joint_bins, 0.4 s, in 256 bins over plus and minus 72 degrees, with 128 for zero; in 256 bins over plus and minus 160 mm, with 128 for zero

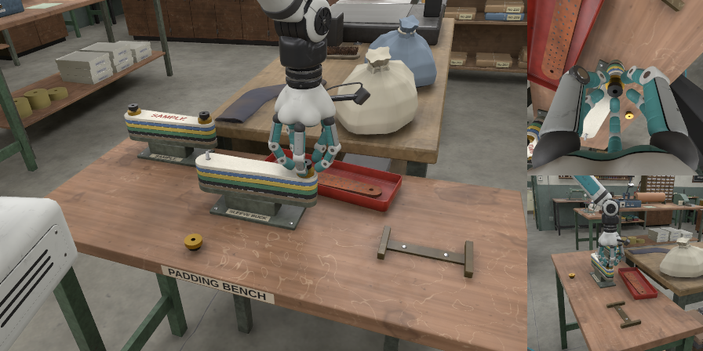R joints 33 43 93 0 43 -171, 547 -312 936, 0 0 -100, -75 67 0, 38, tips 0 -27 147, 26 -8 146, 16 22 146, -16 22 146, -26 -8 146. Torso joints 753. Base. Camera -136 -369 1333, 83 17 -53, 16 -99 -6

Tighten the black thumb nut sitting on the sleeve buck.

128 128 128 128 128 128 56 128 130 128 126 128 128 127 126 128 130 127 128 130 129 128 128 128 128 128
